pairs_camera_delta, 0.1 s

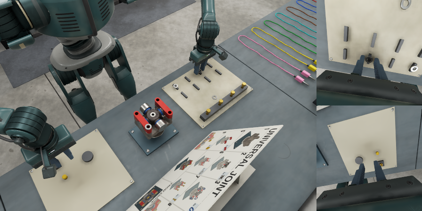R -276 156 613, -1 56 83, -78 52 -35, 27. L 184 -161 944, 0 55 84, -79 51 -34, 28. Base. Camera 716, 1 -55 -83

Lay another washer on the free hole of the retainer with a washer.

L: position x=+0 y=+0 z=+0 rotation rx=+0.0 ry=-0.4 rz=+0.2 grip=-12
